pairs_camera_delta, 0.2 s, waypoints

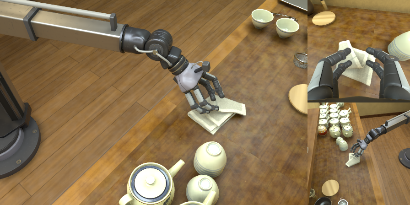R 184 -1 913, 69 66 30, -43 71 -55, 36, tips 18 -26 146, 18 26 146, -18 27 146, -18 -27 146. Camera 791, 1 -61 -79

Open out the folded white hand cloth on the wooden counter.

position x=+3 y=+12 z=+17 rotation rx=+3.0 ry=-5.3 rz=+2.9 grip=+1 thumb thumb_x=+0 thumb_y=-1 thumb_z=+1 index index_x=+0 index_y=+0 index_z=+0 middle middle_x=+0 middle_y=-1 middle_z=+0 ring ring_x=+0 ring_y=+1 ring_z=+0
